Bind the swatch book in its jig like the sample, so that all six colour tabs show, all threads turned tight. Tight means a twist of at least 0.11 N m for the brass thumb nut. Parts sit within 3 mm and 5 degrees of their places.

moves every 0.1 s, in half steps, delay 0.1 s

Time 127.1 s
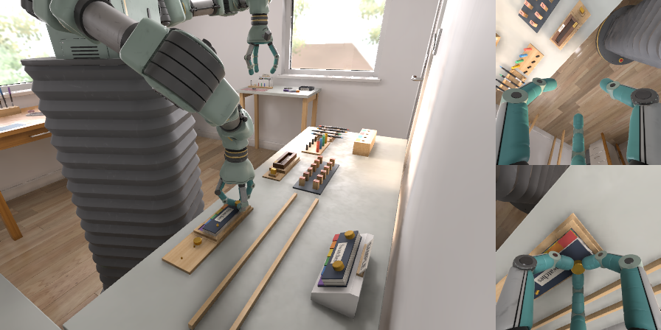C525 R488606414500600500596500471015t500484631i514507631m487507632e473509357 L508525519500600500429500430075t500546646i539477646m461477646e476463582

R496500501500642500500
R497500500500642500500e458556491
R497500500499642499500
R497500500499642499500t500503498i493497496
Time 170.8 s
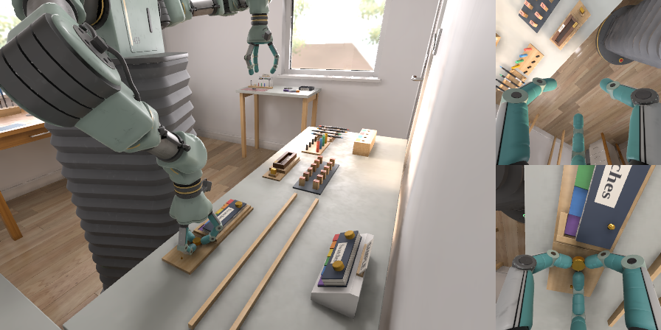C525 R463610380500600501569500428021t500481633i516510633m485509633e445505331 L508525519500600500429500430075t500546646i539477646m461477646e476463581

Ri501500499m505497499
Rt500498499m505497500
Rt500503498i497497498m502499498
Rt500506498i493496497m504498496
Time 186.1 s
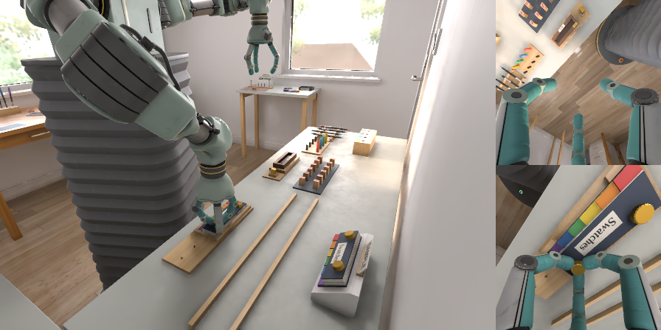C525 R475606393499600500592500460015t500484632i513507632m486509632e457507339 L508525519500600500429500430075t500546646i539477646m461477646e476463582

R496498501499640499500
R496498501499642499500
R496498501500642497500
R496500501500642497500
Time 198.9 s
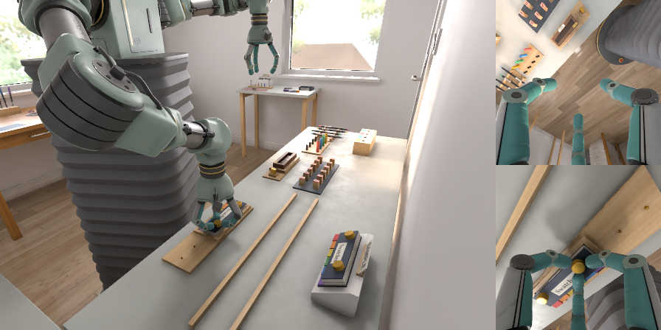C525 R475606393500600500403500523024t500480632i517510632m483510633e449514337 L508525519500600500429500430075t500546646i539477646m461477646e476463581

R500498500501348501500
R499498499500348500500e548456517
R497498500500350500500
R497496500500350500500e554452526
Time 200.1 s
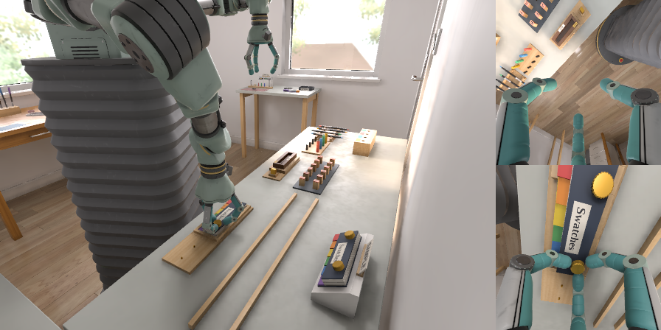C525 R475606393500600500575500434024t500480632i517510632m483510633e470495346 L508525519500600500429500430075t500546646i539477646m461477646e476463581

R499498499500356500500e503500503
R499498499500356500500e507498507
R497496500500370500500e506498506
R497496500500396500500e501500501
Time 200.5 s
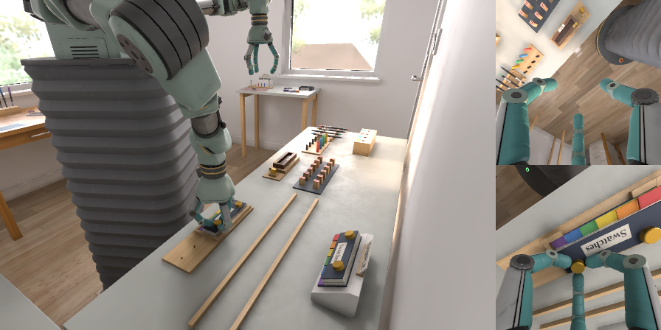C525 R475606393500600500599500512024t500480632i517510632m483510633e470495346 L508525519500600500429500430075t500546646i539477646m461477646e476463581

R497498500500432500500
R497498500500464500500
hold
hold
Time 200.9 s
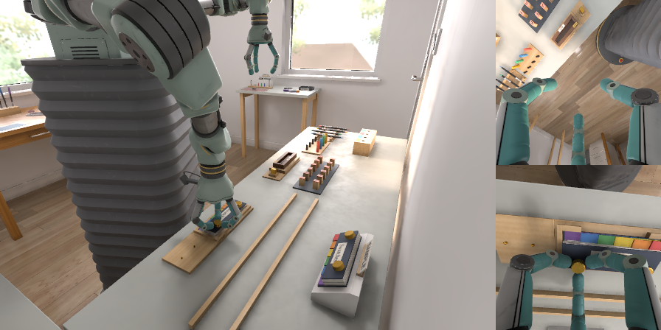C525 R475606393500600500582500558024t500480632i517510632m483510633e470494347 L508525519500600500429500430075t500546646i539477646m461477646e476463582

hold
R499498499501502499500t500505500i496497500m504498500e489510491
R500500500501508499500e485514487
R499500499501524499500m505498500
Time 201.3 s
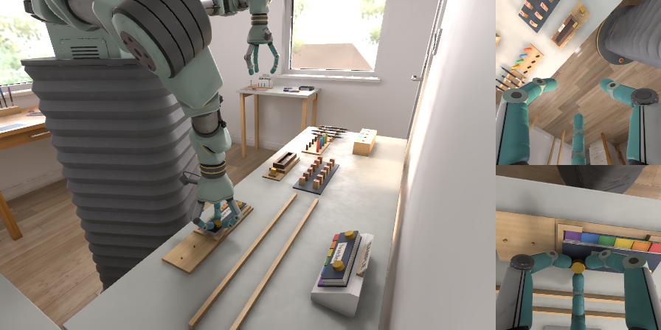C525 R475606393500600500581500559023t500481632i517510633m483510633e470494347 L508525519500600500429500430075t500546646i539477646m461477646e476463581

R499500501500546500500t500498500i498499500m505498500
R499500501500584500500t500500499i499500499m501499499
R499502501500616500500t500503498i495498497m503497497
R497500500500638500500t500507497i493496495m505496495
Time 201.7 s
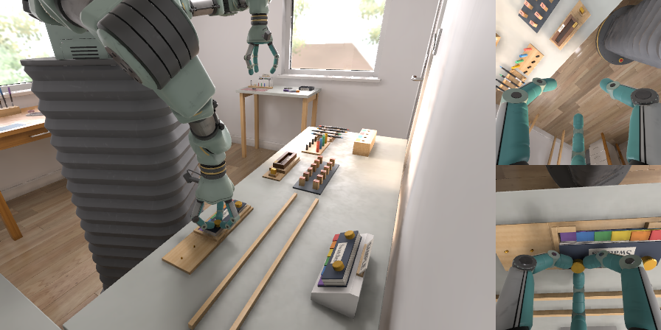C525 R476606393500600500593500538018t500481633i515508633m487508633e466498344 L508525519500600500429500430075t500546646i539477646m461477646e476463581

R497500500500646500500t500507497i493496496m506495495
R497498500500648500500
R497498500500650500500m506494495
R496498501500650500500
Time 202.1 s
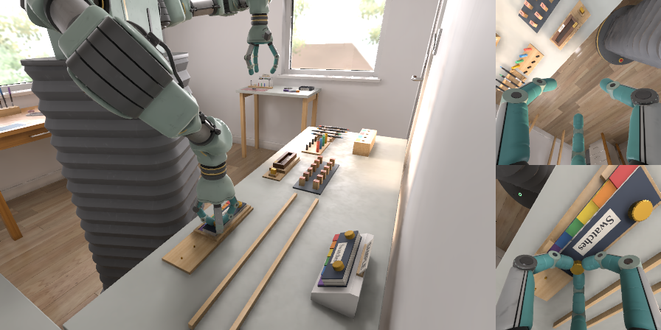C525 R476606393500600500590500457015t500483632i513507631m487508632e457506339 L508525519500600500429500430075t500546646i539477646m461477646e476463581

R496498501499648499500
R497498503499648499500
R497498503500648500500
R497498503500650500500
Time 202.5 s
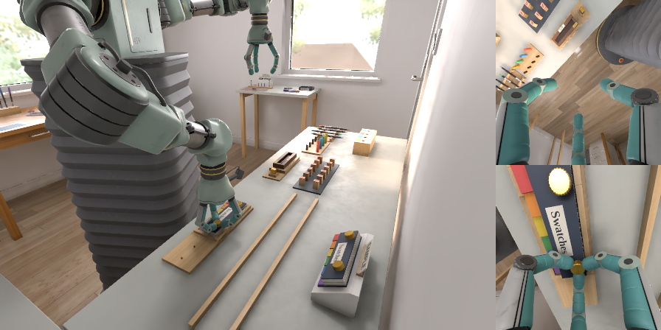C525 R475606393500600500524500403015t500484632i513508632m487508632e449514337 L508525519500600500429500430075t500546646i539477646m461477646e476463581

R497498503500648500500
R500498503499648499500
R500498503500648500500
R500498503500648500500
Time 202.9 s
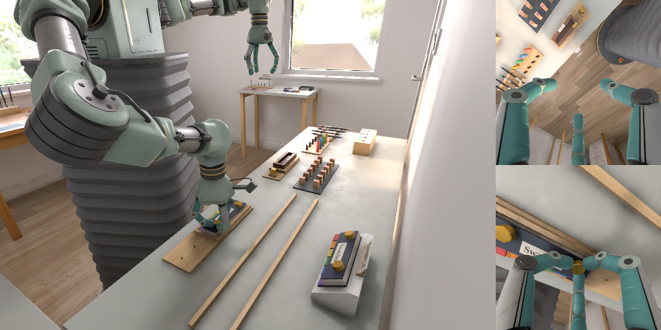C525 R475606393500600501440500420015t500484632i513508632m487508632e442521337 L508524519500600500429500430075t500546646i539477646m461477646e476463581

R500498503500648500500
R500498503499648501500
R500498503499650501500
R500498503499650501500t500505497i494495496m505493496e480528514
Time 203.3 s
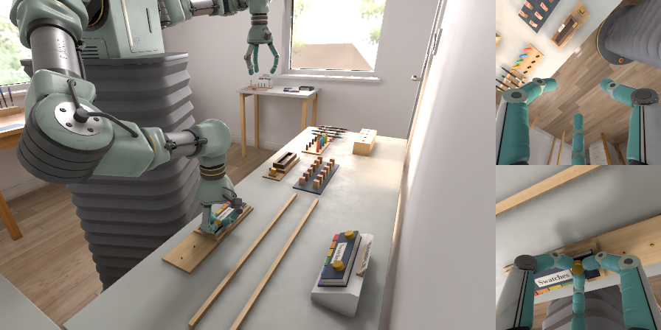C525 R475606393500600501400500495015t500484632i513508632m487508632e435528338 L508524519500600500429500430075t500546646i539477646m461477646e476463581

R499498501497650500500e491514508
R499498501497648500500e501504504
R499498501499648499500e503502503
R499500501500648500500e504500501
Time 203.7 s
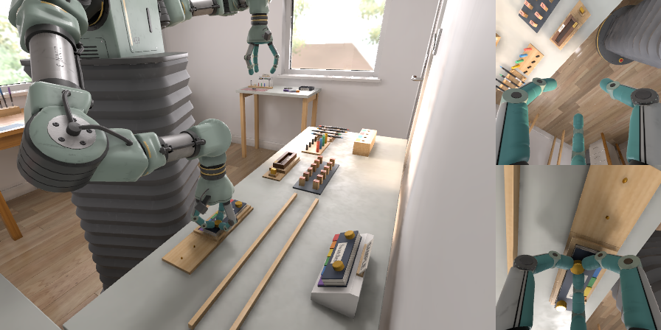C525 R475606393500600500426500567015t500483632i513507632m487508632e432531340 L508524519500600500429500430075t500546646i539477646m461477646e476463581

R499498501500650500500e504500501
R500498500500650500500e504500501
R499498499499646501500e503502503
R499498499500622500500e503500503
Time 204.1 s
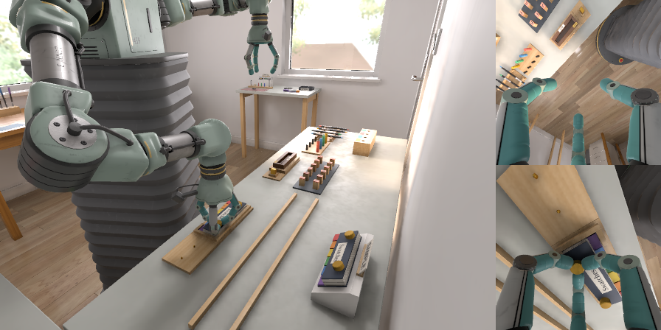C525 R475606393500600500515500599015t500483632i513507632m487507632e432531340 L508525519500600500429500430075t500546646i539477646m461477646e476463581

R497498500500592500500e501500501
R497498500500554500500
R497498500500526500500
hold
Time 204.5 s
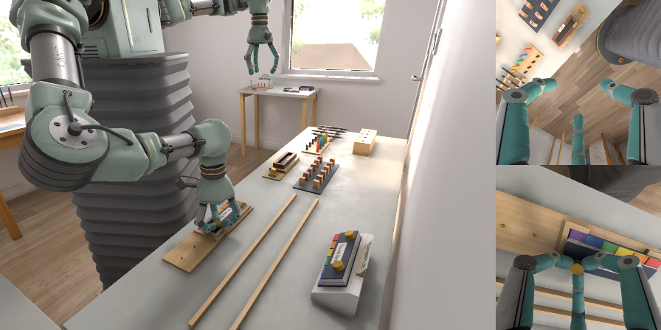C525 R476606393500600500566500575015t500483632i513507632m487507632e432531340 L508524519500600500429500430075t500546646i539477646m461477646e476463581

hold
hold
Rt500505497i496497497m504495497
R497496500500494500500t500502499i499499499m501498499
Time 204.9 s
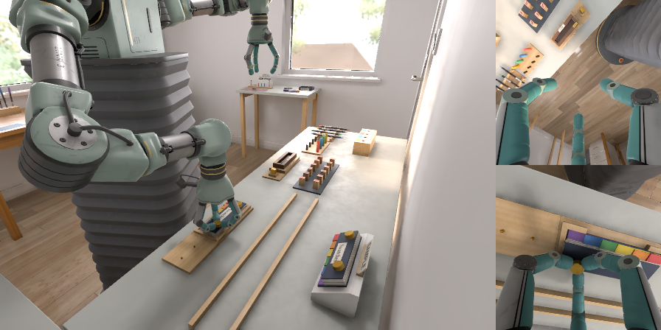C525 R475606393500600500571500570015t500483632i513507632m487507632e432531340 L508525519500600500429500430075t500546646i539477646m461477646e476463581

R497496500500478500500t500499500i501500500m499500500
R497496500500456500500t500498500i502501500m498501500
R499496499500422500500t500497500i503501500m497502500
R499496499500392500500
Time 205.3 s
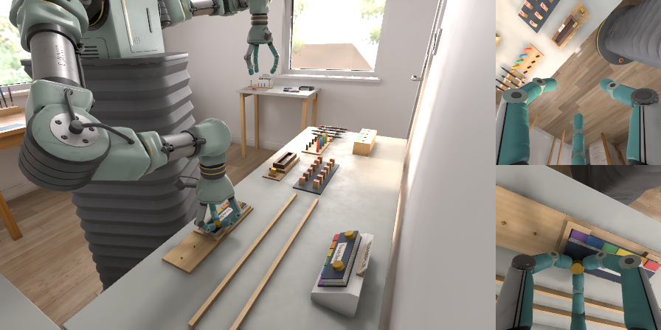C525 R475606393500600500559500580019t500481633i514508632m485508633e433530339 L508525519500600500429500430075t500546646i539477646m461477646e476463581

R500496500501372499500e537462489
R499498501501364499500i502502500m499501500
R500498500501362499500
R499498499500362500500m499500500
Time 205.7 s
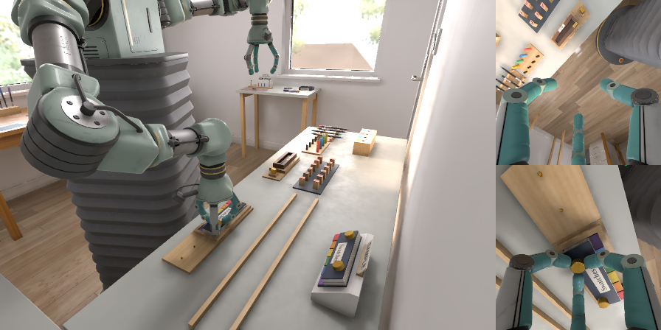C525 R475606393500600500489500599023t500479632i517509632m483510633e438525337 L508525519500600500429500430075t500546646i539477646m461477646e476463581

R499498499500362500500m499500500
R499498499500362500500e541460499
R497496500500362500500i500500501
R497496500500364500500
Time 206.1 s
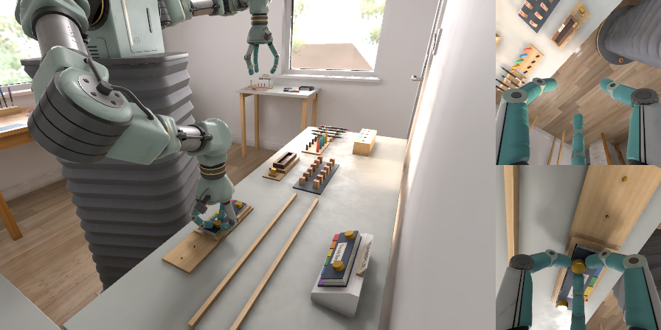C525 R475606393500600500420500560025t500479633i517510632m482510633e444519337 L508525519500600500429500430075t500546646i539477646m461477646e476463581

R497496500500364500500
R499498501500362500500e544462507
R500498500500362500500
R500498500500366500500
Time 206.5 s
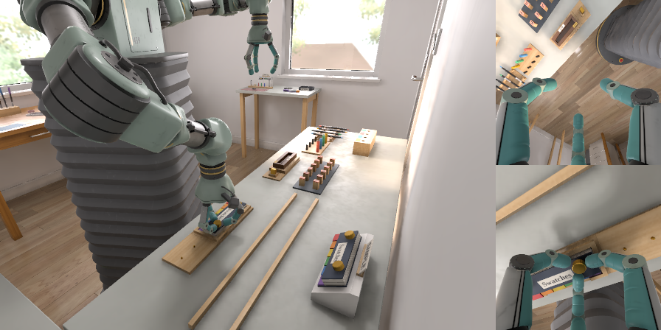C525 R475606393500600500401500483025t500479633i518510633m482510633e450512337 L508525519500600500429500430075t500546646i539477646m461477646e476463581

R499496499500388500500
R497496500500414500500
R497498500500450500500
R499498499
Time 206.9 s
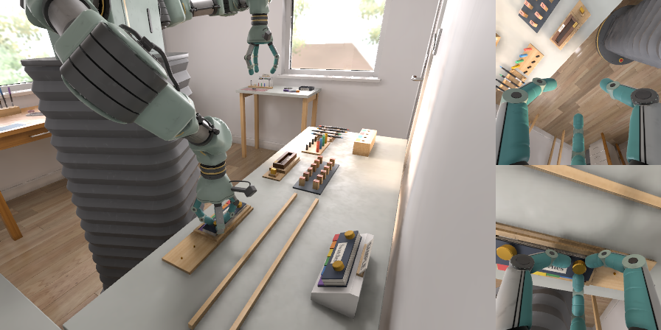C525 R475606393500600500431500428025t500479633i518510633m482510633e456507339 L509525519500600500429500430075t500546646i539477646m461477646e476463581

hold
hold
hold
R496498499500502500500t500505500i495497500m504498500
R494498497501504501500
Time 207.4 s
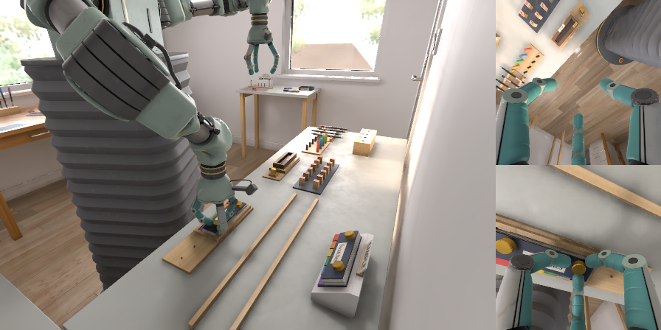C525 R476606393500600500435500424025t500479633i517510633m482510633e457506339 L508525519500600500429500430075t500546646i539477646m461477646e476463581

R494498497501512501500t500505500m504498500
R496498499500520500500t500504500m505498500
R496500499500536500500t500502498i495497496m505497497e493508499
R496500499500552500500t500506495i490495492m509494493
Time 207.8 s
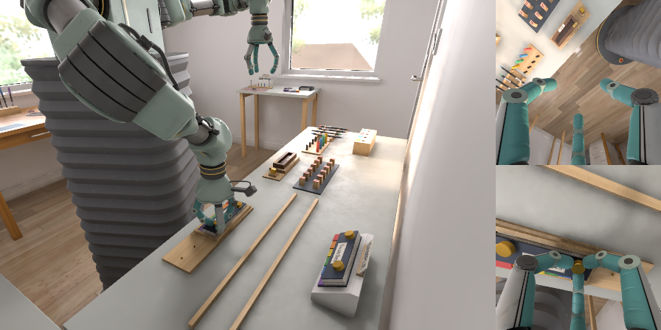C525 R475606393500600500429500429017t500484633i514508634m486509633e456506338 L508525519500600500429500430075t500546646i539477646m461477646e476463581

R496500499500562500500t500509493i485493489m512492489
R497500500500566500500i486494491m511492491
R497498500499568499500
R497498500500568500500i488495492
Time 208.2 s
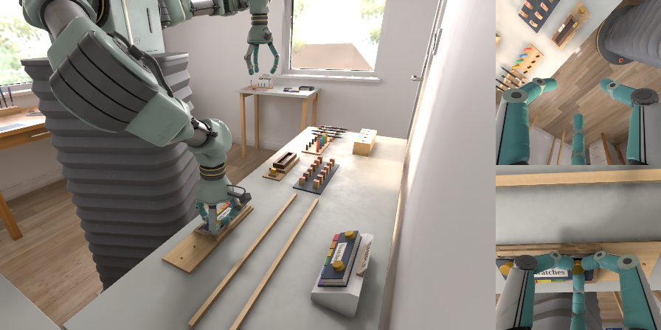C525 R475606392500600501409500459014t500484632i513506632m487508632e453509337 L509525519500600500429500430075t500546646i539477646m461477646e476463581

R497498500500568500500
R497498500500566500500
R497498500499566499500e489514500
R497498500500568500500
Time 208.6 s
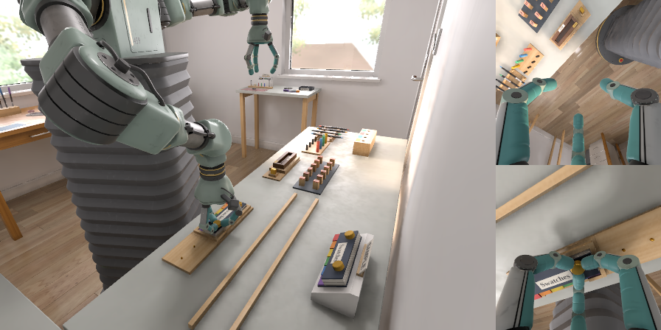C525 R475606392500600501400500498014t500484632i513506632m487508632e449513337 L508525519500600500429500430075t500546646i539477646m461477646e476463581

R497498500500568500500
R497498500500568500500
R497498500500568500500
R497498500500568500500
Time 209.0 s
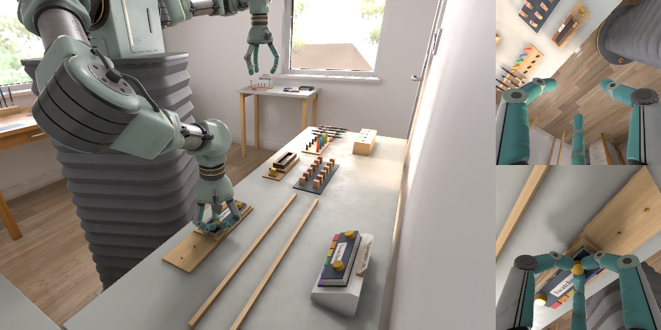C525 R475606392500600501407500537014t500484631i513506632m487509632e447515336 L508525519500600500429500430075t500546646i539477646m461477646e476463581

R497498500500568500500
R497498500499564501500i487497492m509490492
R497498500500552500500
R497498500500538500500
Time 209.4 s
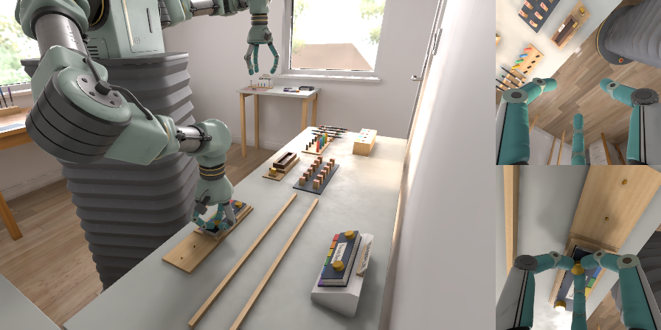C525 R475606392500600500428499570014t500484631i513505632m488509632e443519336 L508525519500600500429500430075t500546646i539477646m461477646e476463581

R497498500500528500500
R499498501500524500500i487499493m509488491
R500498500500522500500
R500498500499522499500
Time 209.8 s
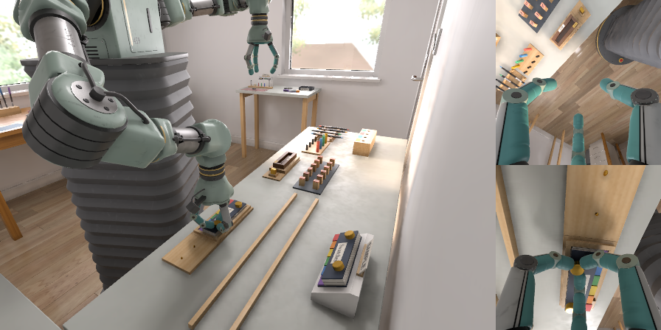C525 R475607392499600501442499581014t500484631i513504631m487510632e442520336 L508525519500600500429500430075t500546646i539477646m461477646e476463581

R500498500499522499500
R500498500500524500500
R499498499500524500500i487499493m508487492
R499498499500524500500
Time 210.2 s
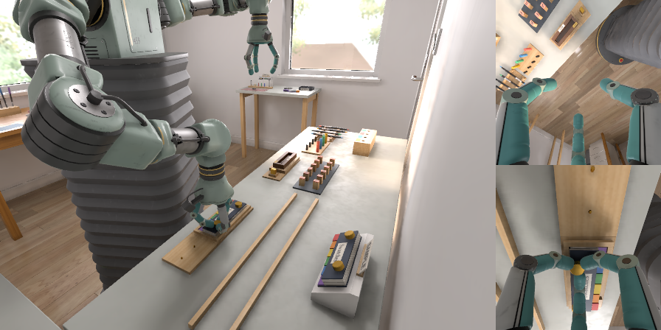C525 R475607392500600500453499588014t500484631i512505631m488509631e441522337 L508525519500600500429500430075t500546646i539477646m461477646e476463581

R499498499500522500500e501500501
R499498499500522500500
R499498499500522500500m508486491
R499498499500524500500
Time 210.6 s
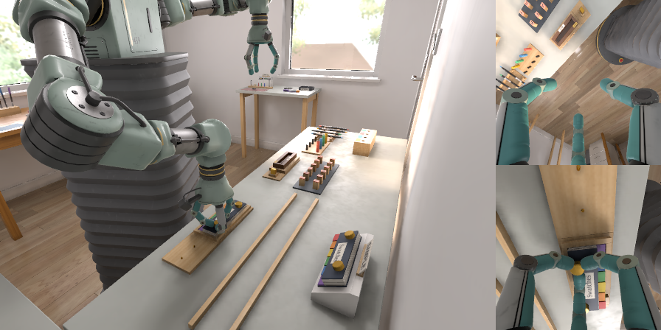C525 R475606392500600501464499593014t500484632i512506631m487509631e440522337 L508525519500600500429500430075t500546646i539477646m461477646e476463581

R499498499500524500500
R499498499500524500500
R499498499500524500500i487499493m507485491
R499498499500524500500
